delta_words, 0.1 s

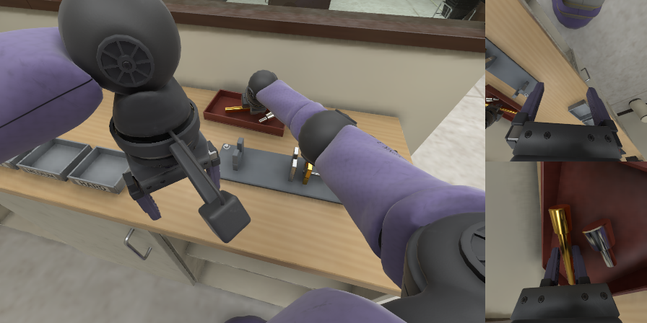R 35 396 549, -5 77 64, 10 64 -76, 19. L -71 233 143, 0 100 0, -86 0 -51, 68. Camera 422, 0 77 64, 100 0 0

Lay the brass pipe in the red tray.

R up 3 away 2 tipaway 0 open 7 L right 0
